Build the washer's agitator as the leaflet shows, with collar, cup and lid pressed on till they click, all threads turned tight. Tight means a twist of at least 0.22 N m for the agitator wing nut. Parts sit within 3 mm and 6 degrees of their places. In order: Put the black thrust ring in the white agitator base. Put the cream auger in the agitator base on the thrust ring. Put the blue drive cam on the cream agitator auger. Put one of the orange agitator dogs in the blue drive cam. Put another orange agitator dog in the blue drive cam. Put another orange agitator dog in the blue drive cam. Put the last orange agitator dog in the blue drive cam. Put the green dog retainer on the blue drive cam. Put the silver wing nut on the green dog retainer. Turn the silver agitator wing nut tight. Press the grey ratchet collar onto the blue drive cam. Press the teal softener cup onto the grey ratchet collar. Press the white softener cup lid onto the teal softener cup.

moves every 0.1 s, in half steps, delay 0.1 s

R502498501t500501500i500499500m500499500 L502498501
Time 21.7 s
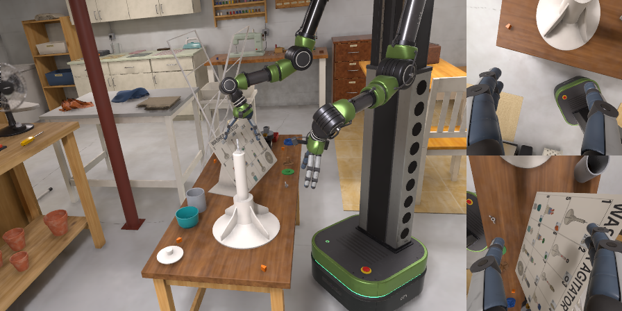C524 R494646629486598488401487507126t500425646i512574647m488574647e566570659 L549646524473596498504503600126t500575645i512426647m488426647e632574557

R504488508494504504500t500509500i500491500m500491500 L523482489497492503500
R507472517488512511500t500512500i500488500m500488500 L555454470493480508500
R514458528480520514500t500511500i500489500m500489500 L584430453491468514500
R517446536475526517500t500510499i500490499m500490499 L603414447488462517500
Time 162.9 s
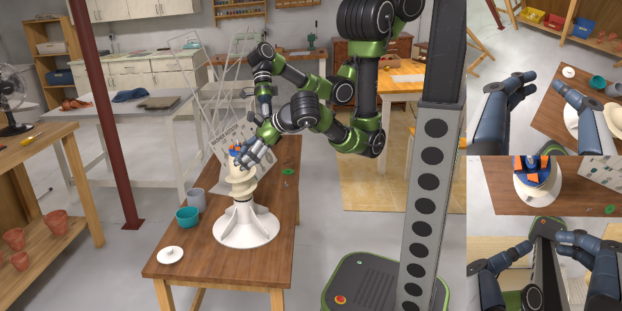C524 R519605546504600503508496600032t500475629i512524631m488524631e590591585 L493607477425564483481504598024t500521646i512480646m488481646e594616518

hold
hold
hold
hold
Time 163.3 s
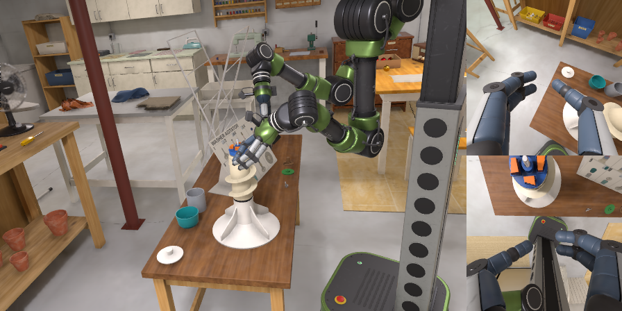C524 R518606548505600503508497600032t500475629i512524631m488524631e590591585 L492607479425564483481504598024t500521646i512480646m488481646e594616518

hold
hold
hold
R514528532500508500500
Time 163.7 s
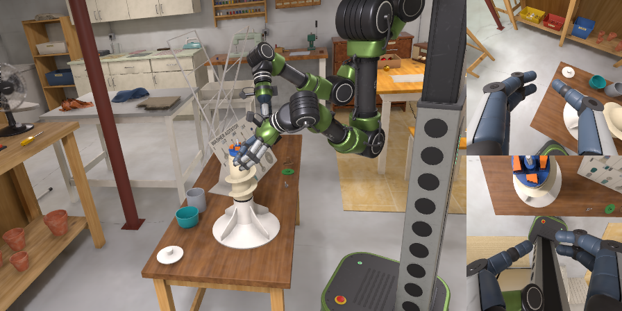C524 R519605547505600503508496600032t500475629i512524631m488524631e590591585 L493607478425564483481504598024t500521646i512480646m488481646e594616517

R527556562500514500500
R536580591502520501500
R538586604501524503500
R534588609501524503500
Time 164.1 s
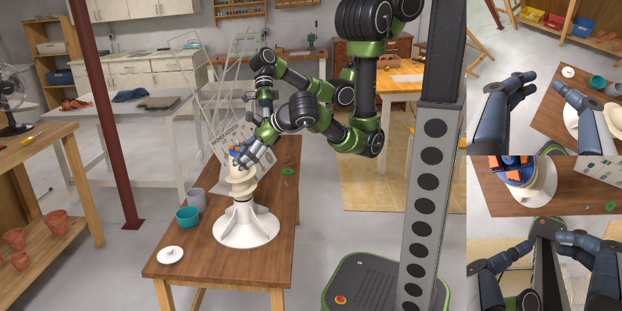C524 R521612554505600503514496599032t500475629i512524631m488524631e595596589 L492607478425564483481504598024t500521646i512480646m488481646e594616518

R534590609501526503500
R532590608502524501500
R532592608502524501500
R532590608502524501500
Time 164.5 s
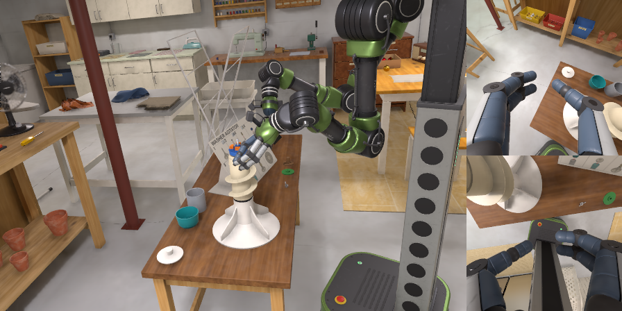C524 R526626571504600503527496596032t500475629i512524631m488524631e606605597 L493607478425564483481504598024t500521646i512480646m488481646e594616517

R532592608501526503500
R534592609501526503500
R534592609499524502500
R534592609499524502500
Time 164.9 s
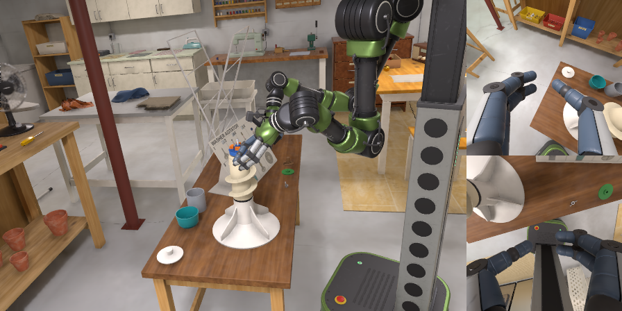C524 R530641588504600502540496592032t500475629i512524631m488524631e617610603 L493607478425564483481504598024t500521646i512480646m488481646e594616517

R532592608501524503500
R532592608501524503500
R533592607501526503500
R533592607501526503500
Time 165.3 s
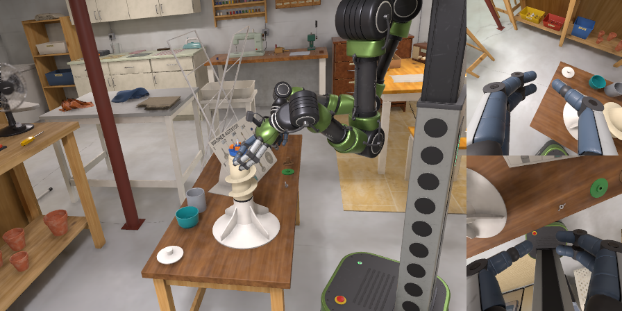C524 R534655605504600501551497586032t500475629i512524631m488524631e626613607 L493607478425564483481504598024t500521646i512480646m488481646e594616517

R533592607501526503500
R531592608501524504500
R531592608501524504500
R531592608501524503500
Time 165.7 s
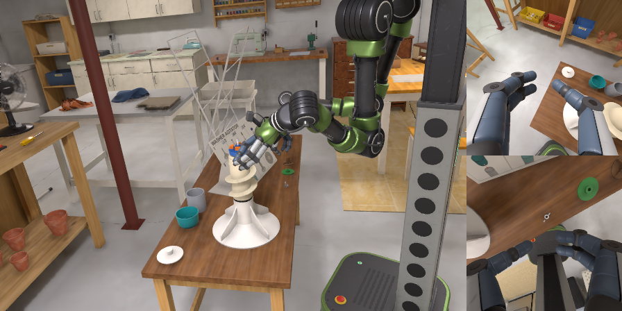C524 R539670622503600501563498578032t500475629i512524631m488524631e631614610 L493607478425564483481504598024t500521646i512480646m488481646e594616517

R532592608501524503500
R532592608501524503500
R531590606499524502500
R531586601499524502500
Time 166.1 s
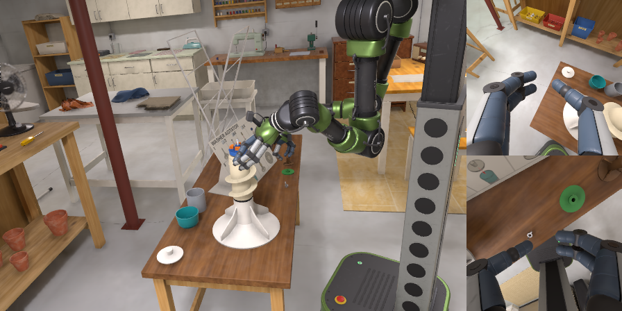C524 R543684639502600500572499569032t500475629i512524631m488524631e631614613 L493607478425564483481504598024t500521646i512480646m488481646e594616517

R527580594501522503500
R524566578501518503500
R518548559501514503500
R511528536
